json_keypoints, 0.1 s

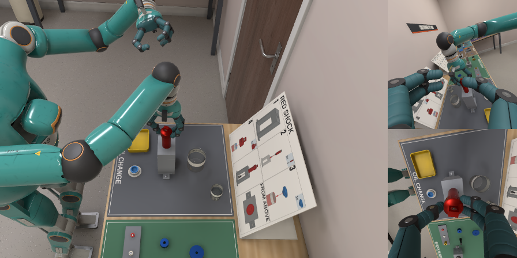R 518 -2 208, -1 0 -100, 100 -7 -1, 28, tips 0 -23 145, 12 22 146, -12 23 146. L 477 182 396, 21 -97 -13, -89 -14 -43, 31, tips 0 25 130, 12 -24 130, -12 -24 130. Base. Camera 543 -592 972, 7 62 -78, 100 -2 7
{"right": {"points": [518.9, -1.8, 328.2, 494.2, 0.0, 208.4, 542.3, -3.4, 208.1], "thumb": [0.0, -22.7, 144.8], "index": [11.5, 22.2, 146.3], "middle": [-11.5, 23.0, 146.2]}, "left": {"points": [451.3, 298.3, 411.6, 453.6, 178.5, 384.9, 499.5, 185.5, 406.7], "thumb": [0.0, 24.8, 129.7], "index": [11.5, -23.6, 130.4], "middle": [-11.5, -23.6, 130.4]}, "base": [0.0, 0.0, 0.000]}

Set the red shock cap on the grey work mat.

{"right": {"points": [518.9, -3.5, 329.2, 503.2, -10.7, 209.3, 533.3, 3.3, 209.1], "thumb": [0.0, -8.0, 139.9], "index": [11.5, 10.6, 143.1], "middle": [-11.5, 10.5, 142.4]}, "left": {"points": [451.2, 298.1, 411.7, 453.5, 178.4, 384.9, 499.5, 185.4, 406.8], "thumb": [0.0, 25.0, 129.5], "index": [11.5, -23.5, 129.7], "middle": [-11.5, -23.5, 129.7]}, "base": [-0.2, 0.1, 0.000]}
